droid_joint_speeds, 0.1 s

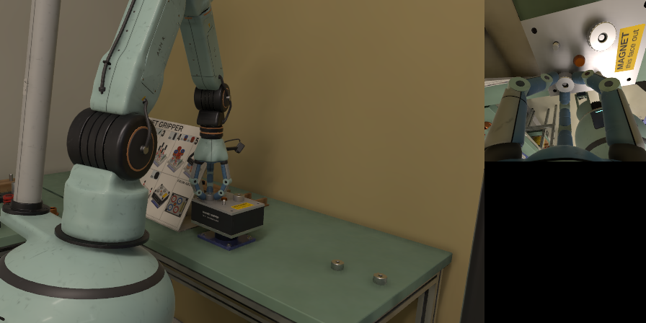R joints -20 13 127 -6 31 157, 336 129 123, 1 0 -100, -67 -74 -1, 23, tips 0 -20 146, 17 10 146, -18 9 146. Torso joints 268. Base. Camera -477 -728 472, 72 66 -22, 68 -73 5

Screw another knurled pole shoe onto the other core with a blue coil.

[0.00, 0.00, 0.00, 0.00, 0.00, 0.00, 0.94, 0.000, -0.040, 0.017, 0.045, 0.026, 0.026, -0.046, 0.026, 0.026, 0.000, 0.000, 0.000, 0.00]
